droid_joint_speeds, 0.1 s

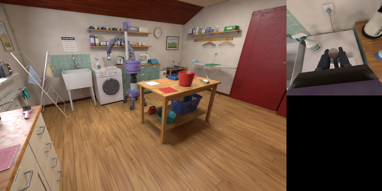R joints -40 10 -11 25 136 -9 90, 558 366 399, 74 1 -67, 3 -100 2, 30. Torso joints 183. Base. Camera -2442 1221 553, 79 -48 -38, -52 -85 -1

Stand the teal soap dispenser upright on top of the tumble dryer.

[-0.16, 0.11, -0.06, -0.08, -0.04, 0.02, 0.04, 0.84, 0.000, 0.000, 0.000, 0.00]
